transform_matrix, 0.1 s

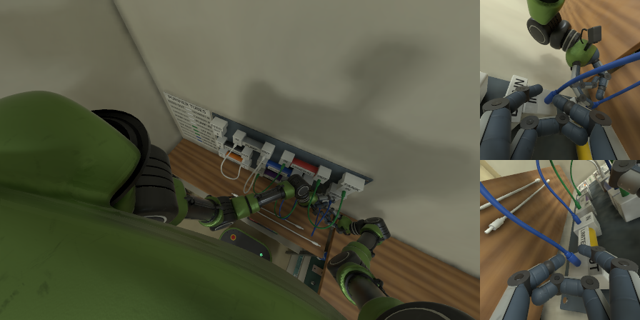R 473 -275 881, 24 87 -43, 57 23 79, 0, tips 0 -1 142, 12 35 147, -12 -21 98. L 475 -241 1001, 39 -83 -39, -51 16 -85, 0, tips 0 -2 139, 12 -34 147, -12 21 98. Base. Camera 93 30 1795, 43 24 -87, 49 -87 0
right matrix: -0.783 0.573 0.241 0.473 0.435 0.229 0.871 -0.275 0.444 0.787 -0.429 0.881; gripper: 0.000; thumb: 0.000 -0.001 0.142; index: 0.012 0.035 0.147; middle: -0.012 -0.021 0.098
left matrix: -0.770 -0.505 0.389 0.475 -0.528 0.163 -0.833 -0.241 0.358 -0.847 -0.393 1.001; gripper: 0.000; thumb: 0.000 -0.002 0.139; index: 0.012 -0.034 0.147; middle: -0.012 0.021 0.098
base: 0.000 0.000 0.000

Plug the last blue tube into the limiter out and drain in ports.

right matrix: -0.783 0.574 0.240 0.438 0.435 0.229 0.871 -0.285 0.445 0.786 -0.429 0.890; thumb: 0.000 0.000 0.141; middle: -0.012 -0.022 0.098
left matrix: -0.770 -0.506 0.389 0.439 -0.528 0.164 -0.833 -0.229 0.358 -0.847 -0.394 1.008; thumb: 0.000 0.000 0.141; index: 0.012 -0.035 0.146; middle: -0.012 0.022 0.098
